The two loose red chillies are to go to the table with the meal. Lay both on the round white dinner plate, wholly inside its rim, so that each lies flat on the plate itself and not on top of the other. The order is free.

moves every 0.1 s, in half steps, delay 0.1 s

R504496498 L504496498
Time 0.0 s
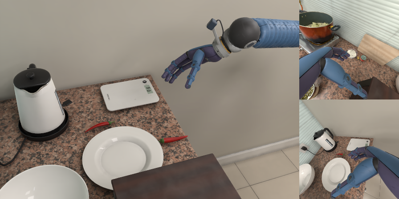C540 R529634435438556445462539584116t515473639i523611642m506611642r489611637e677631495 L527630268439566543530470590116t515527639i523389642m506389642r489389637e625622164

R498500500t500503501i500496500m500496500r500496500
R490504503502500498500t500506502i500493500m500493500r500493500
R480510506506500496500t500509502i500491500m500490500r500490500
R474516506508500495500t500510501i500490500m500490500r500490500
R467522509509500493500t500508503i500490500m500490500r500490500
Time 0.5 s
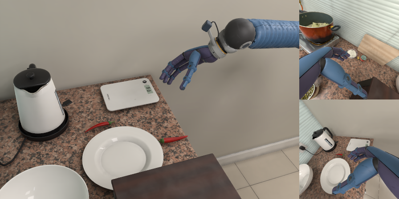C540 R525637436440560447463537585102t515483641i523600642m506600642r490600637e673631495 L527630268439566543530470590116t515527639i523389642m506389642r489389637e625622164

R461524509509500493500t500509501i500490500m500490500r500490500
R457526512513500491500t500511500i500490500m500490500r500490500
R453530512515500489500t500512499i500490500m500489500r500490500
R451530514515500489500t500503499i500489500m500489500r500490500
R451532512515500489500t500503500i500489500m500489500r500489500
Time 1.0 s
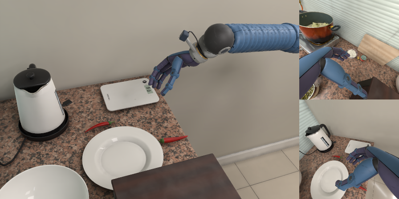C540 R513646440446571454465531589072t515496645i523582642m506582642r490583637e658633495 L527630268439566543530470590116t515527639i523389642m506389642r489389637e625622164

R451532512517500489500t500504498i500489500m500490500r500489500
R451532512517502489500t500507499i500490500m500490500r500489500
R451532512517502489500t500506501i500490500m500490500r500490500
R451532512517500487500t500508501i500495500m500495500r500495500
R451532510517500487500t500509501i500496500m500496500r500496500
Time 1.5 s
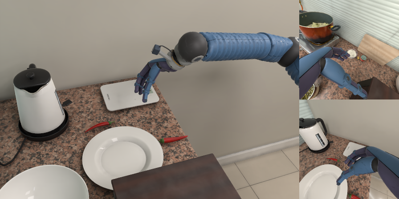C540 R500656444455583466468521592048t515504644i523566642m506567642r490567637e637645492 L528630268439566543530470590116t515527639i523389642m506389642r489389637e625622164

R451534510517500487500t500511501r500498500
R453536510517500489500t500511501
R453538510517500489500t500504500i500497499m500498499e406604460
R455538508517500489500t500513501i499492497m500495498
R456538506517500489500t500501500i500501500m500501500 L504496498
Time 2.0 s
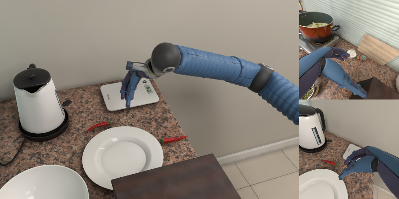C540 R487667448466591478470512595028t515519645i523561641m506562641r490565637e614670484 L527630268439567543530470590116t515527639i523389642m506389642r489389637e625622164

R456538506517500489500t500505500i500500501m500500501
R458542506517500489500t500496499i501505501m500503501
R462542505515500491500
R468542505513500493500i500502500m500501500
R476536502510500495500
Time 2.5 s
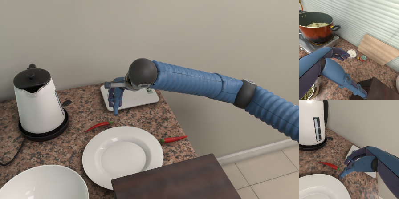C540 R478678450475596489470503595030t515519644i523564642m506565642r490565637e603679477 L527630268439566543530470590116t515527639i523389642m506389642r489389637e625622164

R482532500508500495500
R490524499
R494518499
R498510498
hold
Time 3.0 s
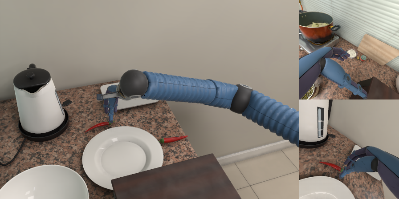C540 R474687451477597494470499595031t515519644i523564642m506565642r490565637e600683474 L527630268439566543530470590116t515527639i523389642m506389642r489389637e625622164

hold
hold
hold
hold
R504492500
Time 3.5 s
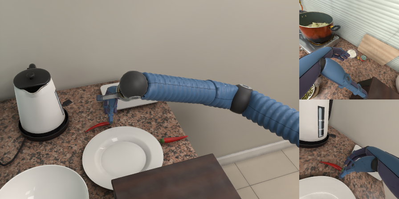C540 R473687451477597494470499595031t515519644i523564642m506565642r490565637e600683474 L527630268439566543530470590116t515527639i523389642m506389642r489389637e625622164

R506490499
hold
hold
hold
R486510503502498500500
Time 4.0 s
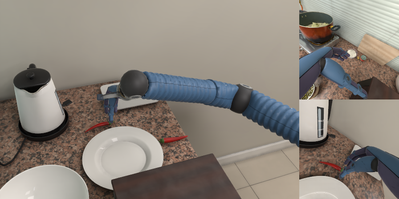C540 R474686451477597494470499595031t515519644i523564642m506565642r490565637e600683474 L527630268439566543530470590116t515527639i523389642m506389642r489389637e625622164

R472524506502496500500
R474532504500496498500
R486528501500498500500
R496524496
R498520496
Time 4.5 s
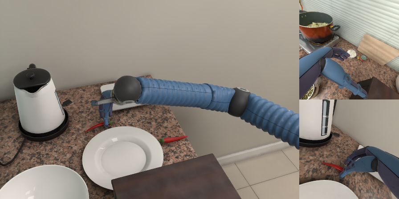C540 R469694452478597493468499595031t515519644i523564642m506565642r490565637e598686472 L527630268439566543530470590116t515527639i523389642m506389642r489389637e625622164

R498520496
R498520498
R500510498
hold
R502498498t500502500m500499501r500498500
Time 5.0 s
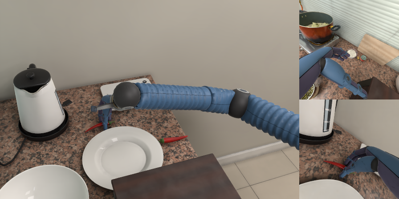C540 R468698451478597494468499595031t515519644i523564642m506564642r490565637e598687472 L527630268439566543530470590116t515527639i523389642m506389642r489389637e625622164

Rt500505500i500496501m500496501r500495500
Rr500495500
Rt500505500i500495500m500495500r500495500
Rt500505500i500494500m500495500r500495500
Rt500505500i500494500m500495500r500495500
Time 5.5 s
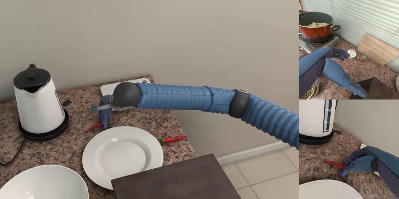C540 R468698452478597494468499595019t515525644i523558643m506560642r490558637e598687472 L527630268439566543530470590116t515527639i523389642m506389642r489389637e625622164

Rt499500500i500494500m500501500r500495500
Rt500503500i500498499m500499500
Rt500508500i499497498m500498499
Rt501513500i499496497m500497499
Ri499495497r500498499
